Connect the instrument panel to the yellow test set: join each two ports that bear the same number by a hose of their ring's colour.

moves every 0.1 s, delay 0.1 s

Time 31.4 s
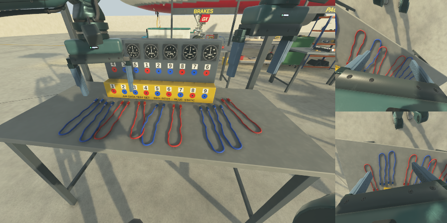C534 R553526328500600500402500478110e602489273 L458539329500600501403500477110e412498272 E487534

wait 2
L503500500500499498500
L507500499500497496500
L511500498500495493500e497499498
L516500496500493490500e496498496
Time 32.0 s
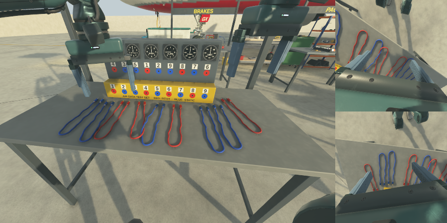C534 R553527328500600500402500478110e602489273 L461539329506600501404506474110e411498272 E487534

L521498495499490487500e495499496
L525496495498488484500e494500496
L529493494496485481500e493499495
L533490492494483479500e492499494
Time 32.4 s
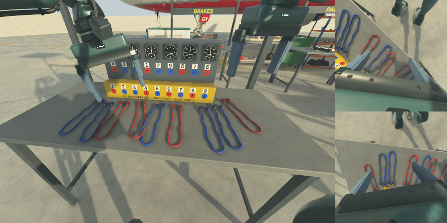C534 R553526328500600500402500478110e602489273 L469538327524597501411522461110e409498271 E487534

L535486491492480476500e490500493
L537480491489477474500e489500492
L537474492485475472500e489500492
L536468493481473470500e488500491
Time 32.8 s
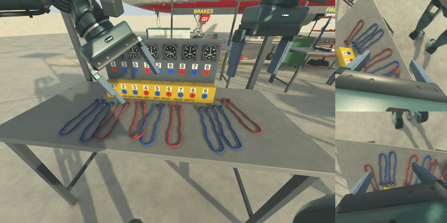C534 R553527328500600500402500478110e602489273 L486530323560580501445543429110e405497267 E487534

L533462495476471468500e487501490
L528457497472470466500e486502489
L522453502467470465500e486502488
L514451507462469464500e486502488
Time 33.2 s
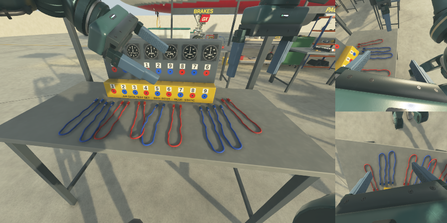C534 R553526328500600500402500478110e602489273 L498512322589545509499522402110e400497263 E487534

L504452513457469463500e486502488
L494456518453470462500e485503487
L485463523450471461500e486504487
L476472528447471459500e486504486
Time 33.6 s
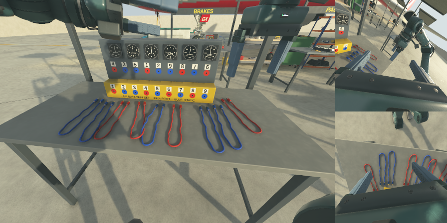C534 R553527328500600500402500478110e602489273 L497494329594507534532449420110e394498257 E487534

L467481530446472458500e486505487
L461488530451473460500
L457492528457474462500
L455497524462474464500
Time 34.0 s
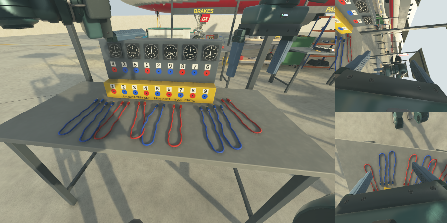C534 R553526328500600500402500478110e602489273 L482488341572493569503401486110e388501252 E487534

L453504519464475465500
L452513513465475466500
L454520506466476468500
L457527498467476470500
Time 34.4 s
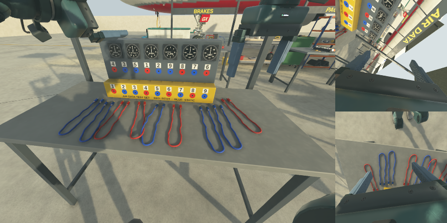C534 R553527328500600500402500478110e602489273 L462492346543506590452417528110e383506250 E487534

L459531491468476473500e491508492
L462535485469476475500e491510494
L465537479470477477500e492510494
L468537473471477479500e492509493
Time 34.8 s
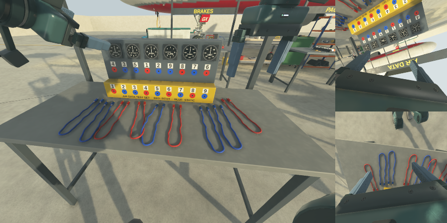C534 R553526328500600500402500478110e602489273 L446506341519535592416458534110e379509246 E487534

L472535469473478482500e493508493
L475533466474479485500e493508494
L477530464476480488500e494507494
L479527463478482490500e495506494
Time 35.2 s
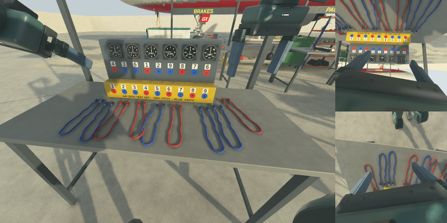C534 R553526328500600500402500478110e602489273 L436520327506564576402490516110e377513244 E487534

L481523463480483493500e495506494
L483520465482484495500e496506496
L485516468484486496500e497505496
L487513470486488497500e497504496
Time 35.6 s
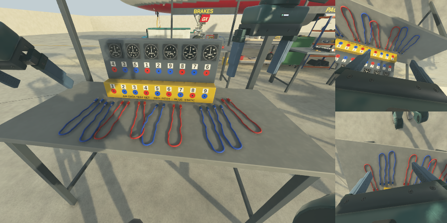C534 R553526328500600500402500478110e602489273 L428529312497582558400501494110e375515241 E487534

L489510473489490499500e498503497
L491508478491491500500e498503498
L492506482492493500500
L494504487494495500500
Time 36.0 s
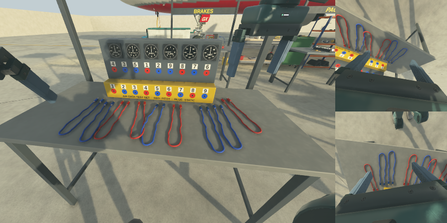C534 R553526328500600500402500478110e602489273 L424533302492589545402501481110e373517240 E487534

L496502491496497500500
L498501496498498500500
hold
L500500500
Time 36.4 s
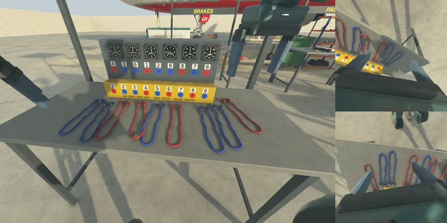C534 R553526328500600500402500478110e602489273 L423533300491591541403500478110e373517239 E487534

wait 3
R499500500500501501500
R498499499500502503500
R497499498501504506500e505501495
R496498498501506508500
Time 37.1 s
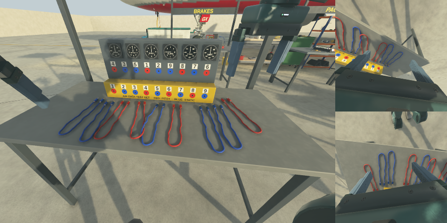C534 R553526328498600500402498480110e602489272 L423533299491591541402500478110e373517239 E487534

R494497497501508511500e508502490
R492495497501510514500e510503488
R489493496500512517500e512505486
R488491496499514519500e513507486
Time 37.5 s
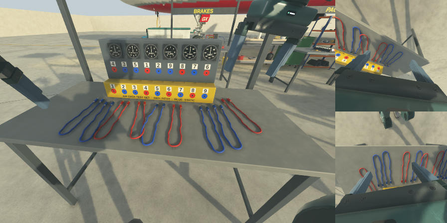C534 R550525326480598503402480493110e607491267 L423533299491591541402500478110e373517239 E487534

R487488496499516522500e515509484
R485484495497517525500e516511482
R484479495495518528500e517513482
R484475496493519530500e517515482
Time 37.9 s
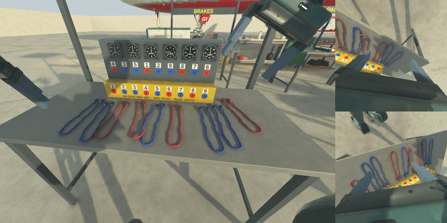C534 R544519324450586509415450516110e613495260 L423533299491591541402500478110e373517239 E487534

R485469497491520534500e519519482
R488463497488519536500e519522483
R491458498485518539500e518524485
R495454498481517541500e518527486
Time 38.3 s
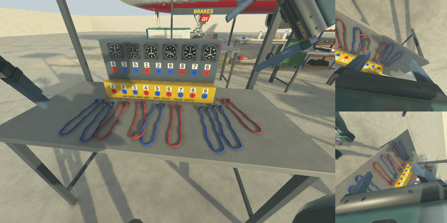C534 R538505323418555517457422545110e621504253 L423533299491591541402500478110e373517239 E487534

R501451499477515543500e517529489
R507449501473513545500e516531492
R513450503469509547500e514533496
R518453506466505548500e512534500
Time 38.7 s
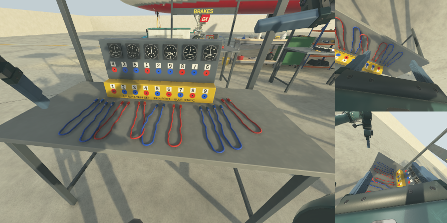C534 R539487323404511525511430571110e626513250 L423533299491591541402500478110e373517239 E487534

R522459509463501547500
R523467513460496546500
R522476516457492546500
R517487520455488544500
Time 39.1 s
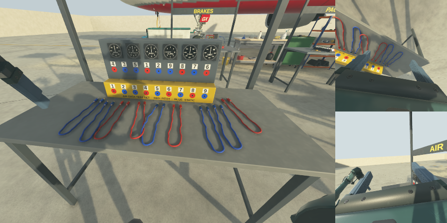C534 R548469327417458538539506592110e631529252 L423533299491591541402500478110e373517239 E487534

R509497521453484541500
R497504514451481537500
R487509501449479533500
R478517490447479530500
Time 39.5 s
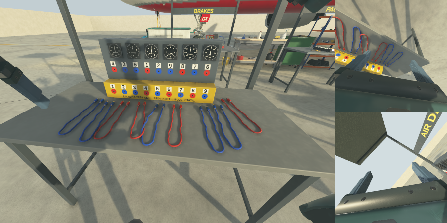C534 R551467334434447553502570572110e631536258 L423533299491591541402500478110e373517239 E487534

R473528484446480526500
R468542479445482521500e500502504
R466553472444484516500e500502505
R467563465445488511500e499502506
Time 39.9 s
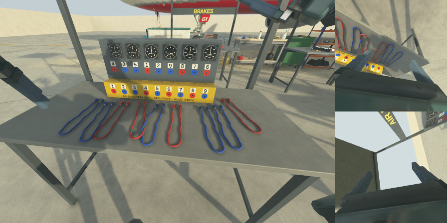C534 R539481326432474569454588489110e631539260 L423533299491591541402500478110e373517239 E487534

R473566466447492507500e498501508
R485555486452498506500e494502519
R494540509457504507500e491499529 Le500499500
R498532520461507506500e488496533
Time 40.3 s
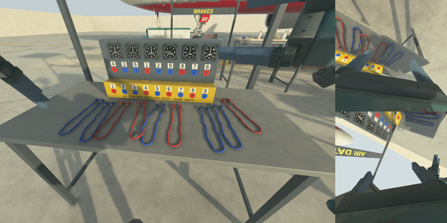C534 R529505317427515567447551432110e629540267 L423533299491590542402500478110e373517239 E487534

R497532518462509503500e486490532
R497531514464511500500e485485530
R499528510469513497500e486484526
R501526508473514495500e486483522
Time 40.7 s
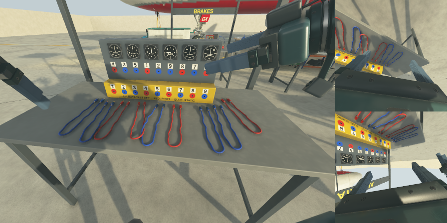C534 R528518323435547560436510424110e623534279 L423534299491591541402500478110e373517239 E487534

R502524506475515494500e486481519
R504521503478515493500e486480516
R507518502481516492500e487480513
R509515501484516491500e488480510
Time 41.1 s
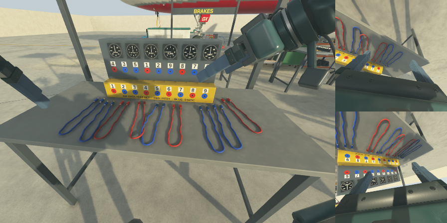C534 R529528325453571552421492439110e618526285 L423533299491591541402500478110e373517239 E487534

R510512501487516491500e489482508
R510509500489515492500e490483506
R510507500491514492500e491484504
R510504500493512493500e492485502
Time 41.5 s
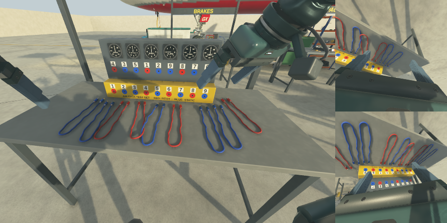C534 R533532326473585545409492460110e613519288 L423533299491591541402500478110e373517239 E487534

R509503499495511494500e493488502
R508502499496509495500e495490501
R506501499497507496500
R505500500498505497500
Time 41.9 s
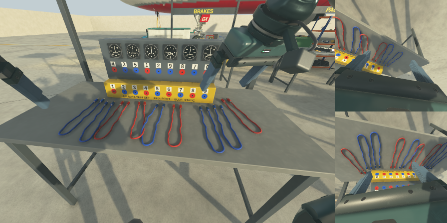C534 R537534325487590542403498474110e611515288 L423533299491591541402500478110e373517239 E487534

R503500500499503498500
hold
hold
R499499500
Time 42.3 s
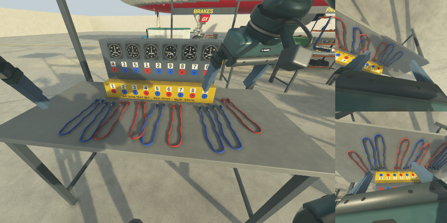C534 R538534325491591541402500478110e610514289 L423533299491591541402500478110e373517239 E487534

R499495500e500494499 L500495500e500497502
R500487500e501486498 L500487500e500489502
R500481500e501480499 L500481500e500481501
R500481500e501481500 L500481500e500480500
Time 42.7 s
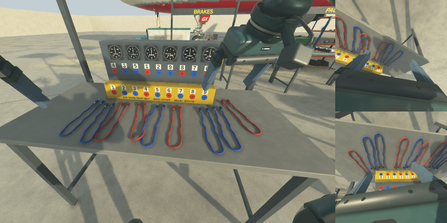C534 R538533325491591541402500478110e610514288 L423533300491591541402500478110e373517240 E487534

R500487500e500486500 L500486500e500485499
R500494500 L500494500
hold
hold
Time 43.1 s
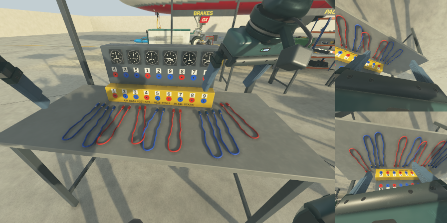C534 R538533325491591541402500478110e610514288 L423533299491591541402500478110e373517239 E487534

hold
hold
B504499497
B514498489
B527495479
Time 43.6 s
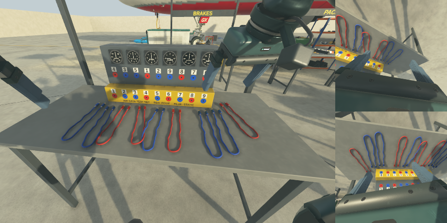C534 R538533325491591541402500478110e610514289 L423533300491590542402500478110e373517240 E487534

B540493469
B551491461
B558489456
B563487452
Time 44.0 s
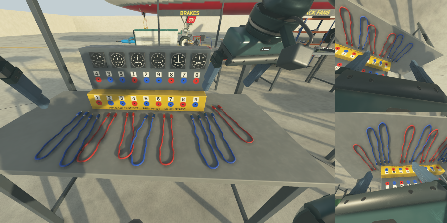C534 R538533325491591541402500478110e611514289 L423533300491590542402500478110e374517240 E487534

B564487451
B562488451
B558488454
B552490459
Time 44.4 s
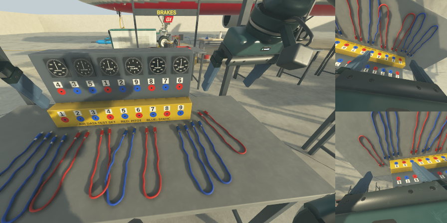C534 R538533325491591541402500478110e611514288 L423533299491591541402500478110e374517239 E487534

B544492466
B533494475
B520496485
hold
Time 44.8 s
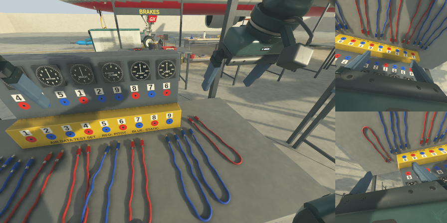C534 R538533325491591541402500478110e610513288 L423533299491591541402500478110e373517239 E487534

hold
hold
hold
hold
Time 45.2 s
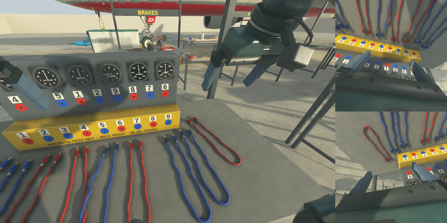C534 R538533325491591541402500478110e610514288 L423533299491591541402500478110e373517239 E487534

hold
hold
E504502
E520508
E541517
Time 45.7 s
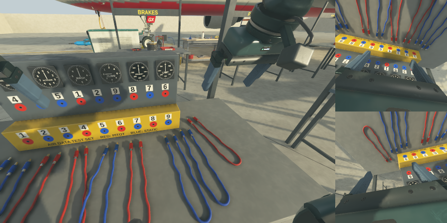C534 R539533325491591541402500479110e611513288 L424533300491591541402500479110e373517240 E488534

E553522
E545519
hold
hold
